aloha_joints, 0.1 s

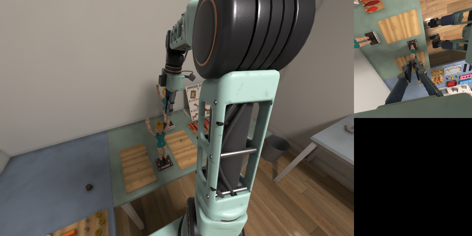R joints 24 11 12 96 7 76 75, 459 -66 398, -1 16 -99, -100 -1 1, 11. Torso joints 360. Base. Camera -3 100 766, 70 -32 -64, -41 -91 0
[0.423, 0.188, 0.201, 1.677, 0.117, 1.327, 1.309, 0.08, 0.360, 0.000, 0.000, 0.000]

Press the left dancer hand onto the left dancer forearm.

[0.476, 0.197, 0.262, 1.707, 0.105, 1.288, 1.317, 0.00, 0.360, 0.000, 0.000, 0.000]
